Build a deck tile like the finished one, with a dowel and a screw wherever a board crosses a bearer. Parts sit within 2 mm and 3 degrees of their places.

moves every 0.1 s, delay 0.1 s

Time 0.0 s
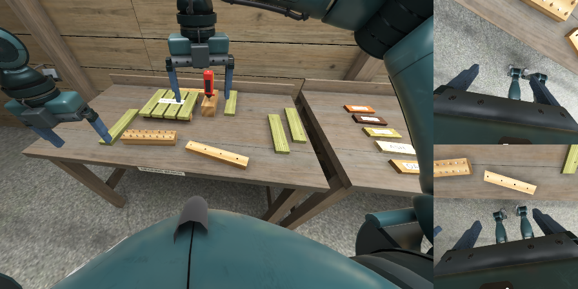C548 R489549330501600500599499513110e560505309 L411570311500600500599500512110e378498246

hold
L499500501500499500500
L493498505502495500500
L484494512504489499500e493509496
L472491518506482499500e489515494
L459489522508474499500e487519491
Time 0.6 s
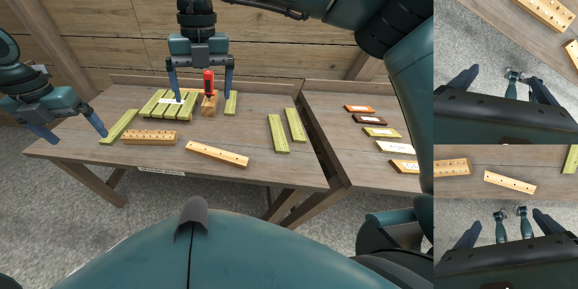C548 R489549330501600500599499513110e560505309 L406568314500600504597499523110e377499245

L444487522509466498500e485523487
L429488517510458496500e483528484
L415492507509451495500e483531481
L403498492508446494500e484534478
L395506474506441494500e486536473
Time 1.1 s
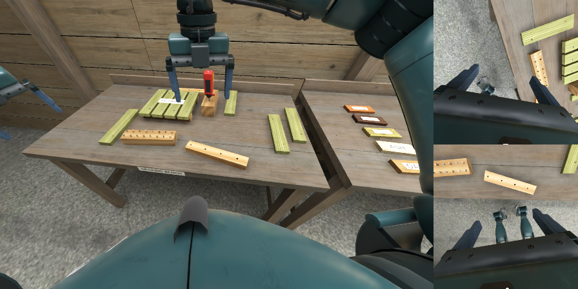C548 R489549329501600500599499513110e560505308 L364562322497598521545483588110e367516235

L392516455504438493500e488539473
L397526436501437491500e492538471
L408534419499437490500e495535470
L424539408497440491500
L442541405495445491500
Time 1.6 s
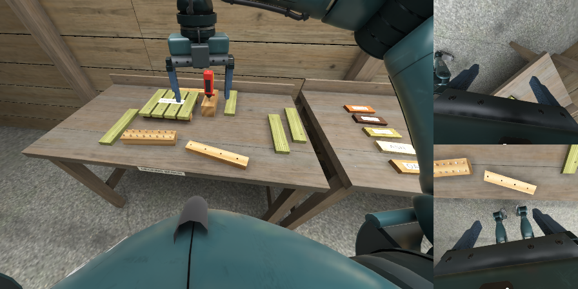C548 R489549330501600500599499513110e560505308 L316574291491598516444482581110e364532223

L460541408494451492500e501524474
L475536418493459493500
L485528433494468494500
L493520454496477496500
L497511475497488498500
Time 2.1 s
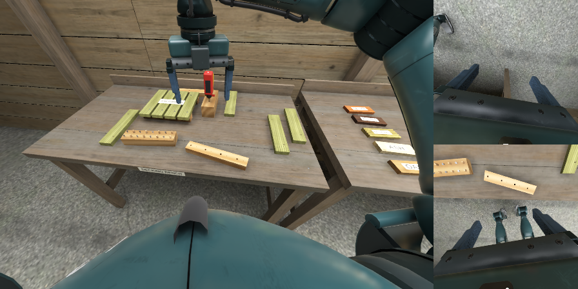C548 R489549329501600500599499513110e561506309 L299594248499600502402499518110e365545210

L499504491498496500500
hold
hold
hold
hold
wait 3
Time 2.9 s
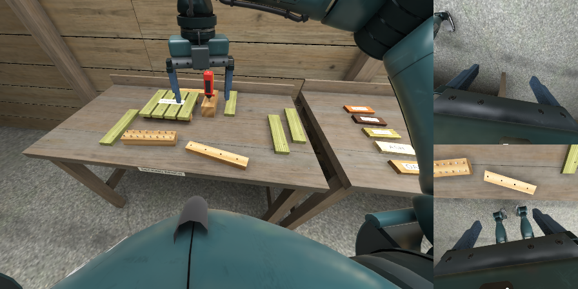C548 R489549330501600500599499513110e560506309 L299596244500600500401500511110e365547209

hold
B500501496
B501504490
L500500501 B502506483
B502508476
B502511469
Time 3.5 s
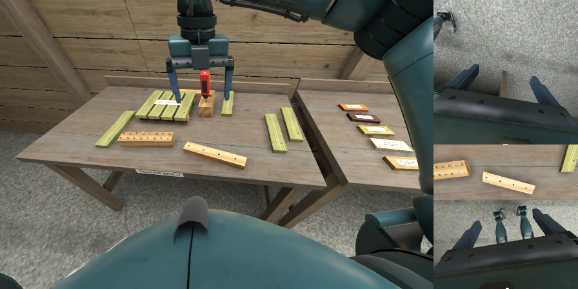C548 R489549329501600500599499513110e560506309 L299596244500600500401500511110e366547207

B503513463
B504515457
L500500500 B505517451
B506519445
B506521440
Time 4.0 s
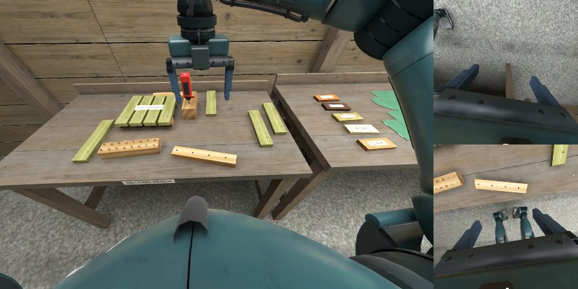C548 R489549330501600500599499513110e560506310 L299595244500600500401500511110e366547206

B506522436
B507523432
B507525428
B508526424
B508527421
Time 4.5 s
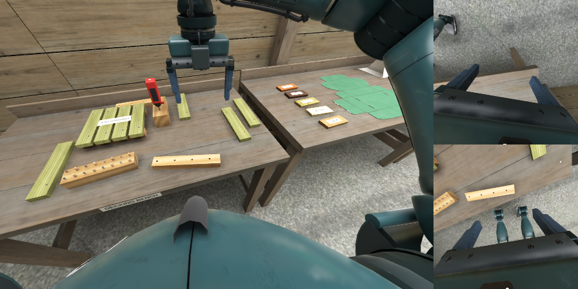C548 R489549329501600500599499513110e559506310 L299595244500600500401500511110e367547205

B508528419
B508528418
B509529417
B509529416
B509529416
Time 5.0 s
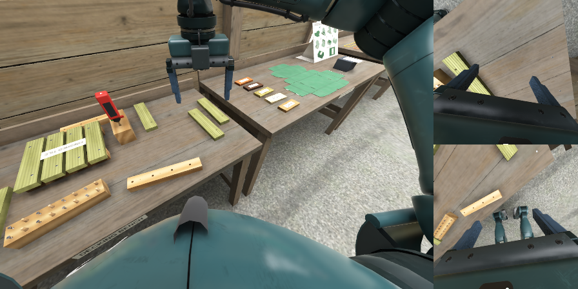C548 R489549330501600500599499513110e559506310 L299595244500600500401500511110e367547204

B509528416
B509528417
B509528419
B508527422
B507526425
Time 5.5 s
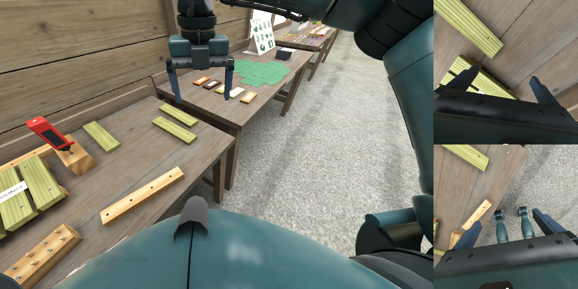C548 R489549329501600500599499513110e561506309 L299596244500600500401500511110e365547209

B507525428
B507524431
B507522435
B506520440
B505519445
